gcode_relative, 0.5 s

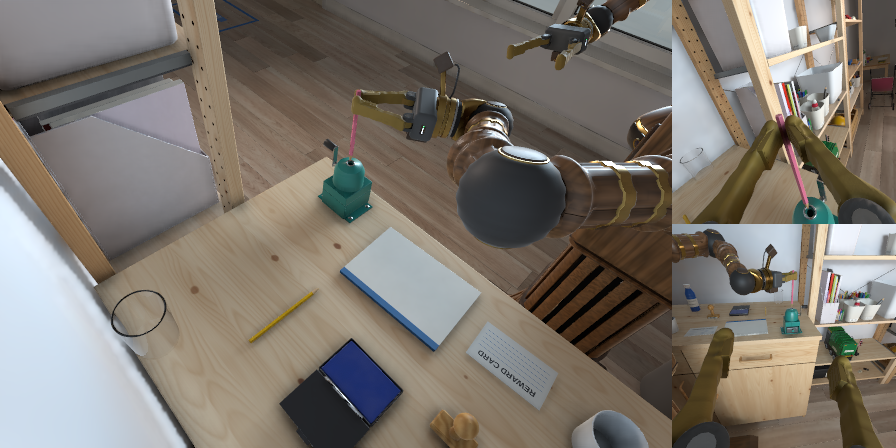R 406 -59 229, 13 98 -14, 95 -16 -25, 100. L 497 390 243, 82 57 0, 57 -82 0, 5. Camera 142 822 596, 42 -48 -77, -69 -72 8

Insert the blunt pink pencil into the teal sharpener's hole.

T2 G91 G1 X0.1 Y-0.8 Z-30.8 A0.0 B0.0 C0.0 S0.0
